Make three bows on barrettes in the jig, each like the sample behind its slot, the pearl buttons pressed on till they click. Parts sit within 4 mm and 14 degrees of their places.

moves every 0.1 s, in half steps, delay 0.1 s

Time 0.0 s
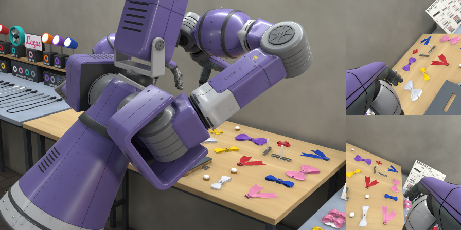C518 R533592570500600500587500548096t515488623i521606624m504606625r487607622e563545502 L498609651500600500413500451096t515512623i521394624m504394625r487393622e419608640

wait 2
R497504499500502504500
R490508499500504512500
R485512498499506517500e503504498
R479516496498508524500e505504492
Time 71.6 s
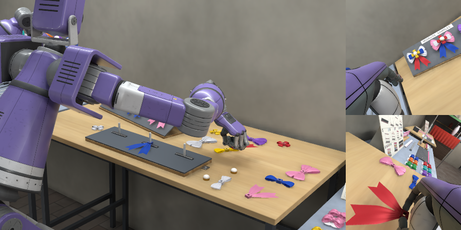C518 R556654635506600508583500444005t517531606i518559608m506544572r490540565e520606570 L380609733500600500438500421096t515512623i521394624m504394625r487393622e312608693

R426462540503436501500
R427468542503436501500
R425474543503434501500
R425480543503434501500
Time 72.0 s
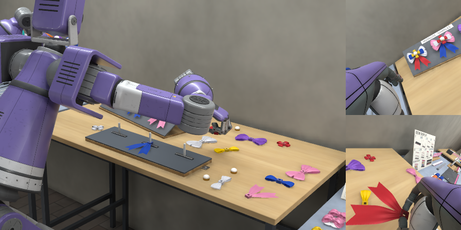C518 R542647643502599511598500483005t517531606i518559608m506544572r490540565e520604566 L380609733500600500439500421096t515512623i521394624m504394625r487393622e312608693

R425484543504434502500
R424486541504434502500e499486491
R423488542504432502500i500499499
R425490543504434502500
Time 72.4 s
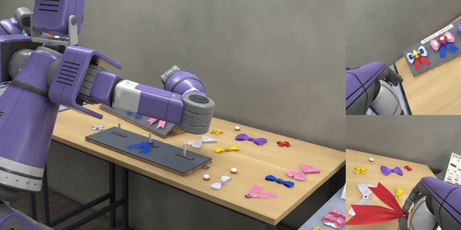C518 R525643652496599513595500532005t517531606i518559608m506544572r490540565e520602564 L380609733500600500439500421096t515512623i521394624m504394625r487393622e312608692

R425492545502434503500
R426494544502434503500
R426494544502434503500
R424494544502432503500
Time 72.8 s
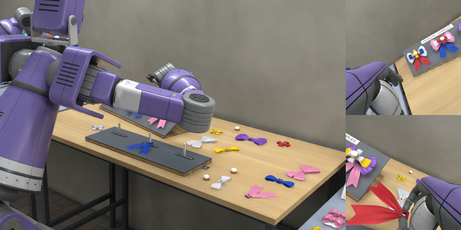C518 R509641661489599510569500572005t517531606i518559608m506544572r490540565e520602566 L380609733500600500439500421096t515512623i521394624m504394625r487393622e312608692

R425496543502434503500e505506539
R423498546502434503500e505508551
R425500545502434503500e502514562
R423500546500432504500e502514569
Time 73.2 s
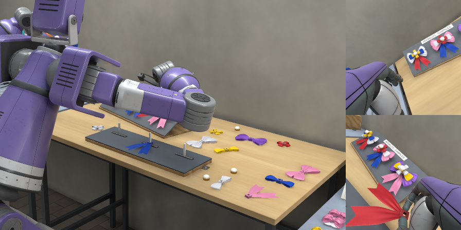C518 R490640672483598503520500598005t517531606i518559608m506544572r490540565e521605578 L380609733500600500439500421096t515512623i521394624m504394625r487393622e312608692

R425500545500432504500
R424500544499434503500
R424502544499436503500
R422504545499434503500
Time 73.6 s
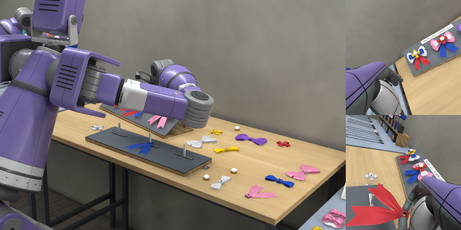C518 R475640680481598495477501597005t517531606i518559608m506544572r490540565e521607592 L380609733500600500439500421096t515512623i521394624m504394625r487393622e312608692

R424508544499434503500
R427516542499438503500
R439524534501448502500
R456530524501462502500
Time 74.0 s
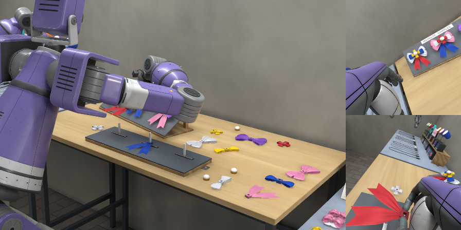C518 R457643690484597484431500572005t517531606i518559608m506544572r490540565e512612617 L380609733500600500439500421096t515512623i521394624m504394625r487393622e312608692

R475532513500478500500
R491528505
R501516502
hold
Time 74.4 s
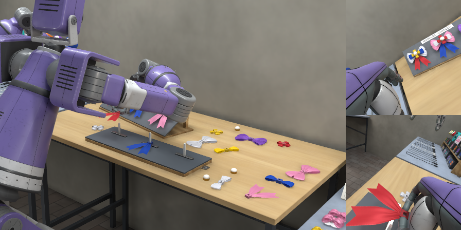C518 R453648692486597482421500562005t517531606i518559608m506544572r490540565e509614621 L380609733500600500439500421096t515512623i521394624m504394625r487393622e312608692

R500500500
hold
R501502497
R501508490
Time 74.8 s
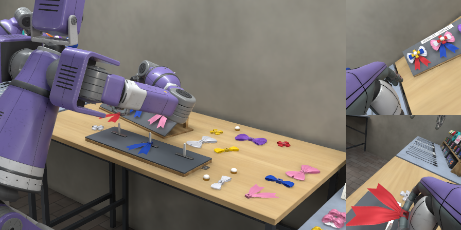C518 R453649692486597482422500562005t517531606i518559608m506544572r490540565e509615621 L380609733500600500439500421096t515512623i521394624m504394625r487393622e312608692

R500514481e509502483
R501518478
R500518481
R500518488500502500500
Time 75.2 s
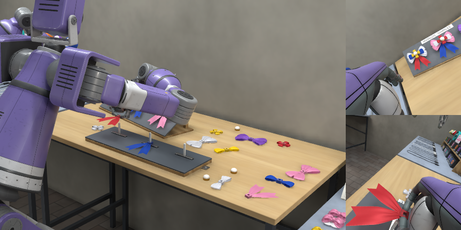C518 R453652689486598483422500562005t517531606i518559608m506544572r490540565e510615618 L380609733500600500439500421096t515512623i521394624m504394625r487393622e312608692

R500514496
R500512500
R500510500
R500508500
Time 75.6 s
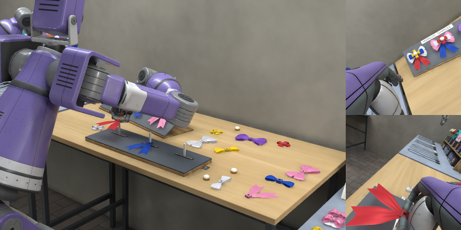C518 R453655687486598483422500563005t517531606i518559608m506544572r490540565e510617616 L380609733500600500439500421096t515512623i521394624m504394625r487393622e312608692

R500508500
R500506500
hold
hold
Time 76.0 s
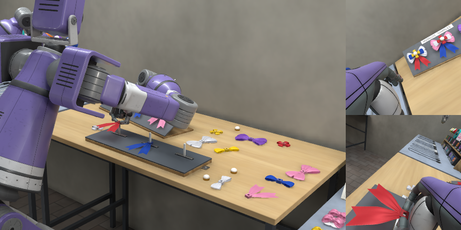C518 R453657687486597483422500563005t517531606i518559608m506544572r490540565e510618616 L380609733500600500439500421096t515512623i521394624m504394625r487393622e312608692

hold
R500514500
R500528500
R500532500
R500530500
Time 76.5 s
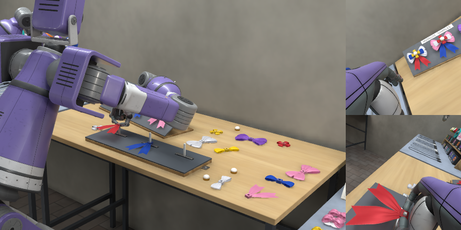C518 R453659687486597483422500563005t517531606i518559608m506544572r490540565e510619615 L380609733500600500439500421096t515512623i521394624m504394625r487393622e312608692

R500526500
R500522500
R500514500
Rt500499500i500501500
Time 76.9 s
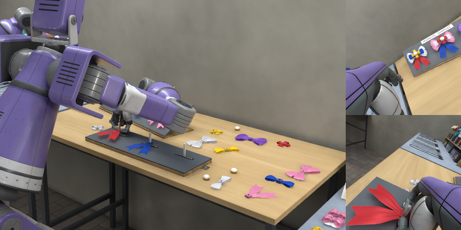C518 R453666687486597482422500563005t517531606i518559608m506544572r490540565e508622615 L380609733500600500439500421096t515512623i521394624m504394625r487393622e312608692

Rt500498500i500502500
Rt500497500i500503500
Rt500497500i500503500
Rt500496500i499506500m500500501r500500501
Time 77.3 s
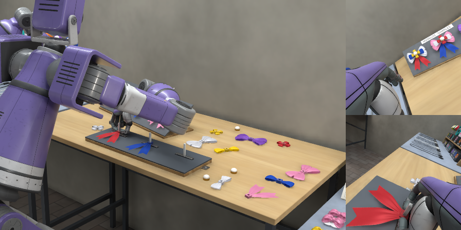C518 R453666687486597483422500563009t517529606i518561608m506544572r490540565e508622615 L380609733500600500439500421096t515512623i521394624m504394625r487393622e312608692

Rt500498500
Ri499504500m500500502
hold
hold
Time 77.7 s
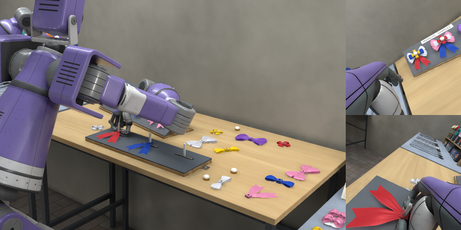C518 R453666687486598483422500563014t517526606i517567608m506543574r490540566e508622615 L380609733500600500439500421096t515512623i521394624m504394625r487393622e312608692

hold
R500488500
R500472500
R502450499t500501500i500499500
R503434498498502501500e515464505
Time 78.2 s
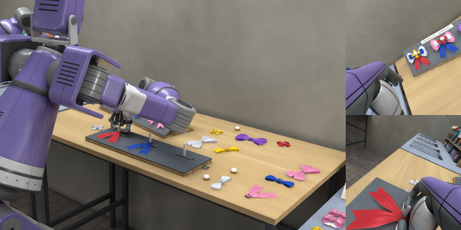C518 R453663687486598483422500563014t517526606i517567608m506544574r490540566e509621615 L380609733500600500439500421096t515512623i521394624m504394625r487393622e312608692

R515432493500510500500
R528438485500522500500
R553454473500538500500
R575464462502550499500
